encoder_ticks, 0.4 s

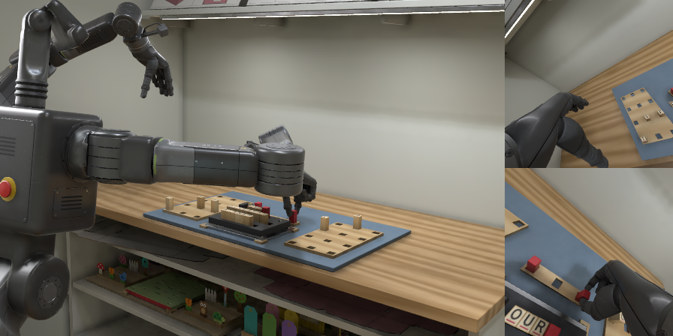R joints 92 70 -83 101 61 -65 48, 565 -392 53, 0 0 -100, 98 -20 0, 7, tips 15 30 124, 16 61 126, 6 43 74, -10 40 66, -22 39 60. L joints 129 17 -77 85 82 -100 67, 514 17 345, 0 0 -100, -100 0 0, 96, tips 15 12 123, 21 -106 124, 4 -106 125, -13 -107 122, -28 -104 102. Torso joints 185. Base. Camera -835 -1013 466, 87 46 -19, 47 -88 2
3099,2839,1108,3194,2743,1310,2599,7,15,30,124,16,61,126,6,43,74,-10,40,66,-22,39,60,3518,2242,1168,3019,2986,910,2809,96,15,12,123,21,-106,124,4,-106,125,-13,-107,122,-28,-104,102,185,0,0,2048

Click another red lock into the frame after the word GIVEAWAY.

3096,2839,1107,3192,2742,1313,2599,0,17,52,117,19,39,118,6,43,72,-10,41,64,-21,39,58,3518,2242,1168,3019,2986,910,2809,96,15,12,123,21,-106,124,4,-106,125,-13,-107,122,-28,-104,102,185,0,0,2048
